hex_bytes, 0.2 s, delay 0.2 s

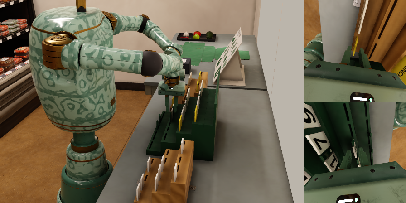R 76 663 1460, 0 100 0, -98 0 20, 24. L 98 686 1719, 1 100 0, 98 -1 -21, 24. Base. Camera 778, -1 39 92, 100 1 0

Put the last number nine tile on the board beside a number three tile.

9937AF6E0800800800C85800800800800800800C85800800800
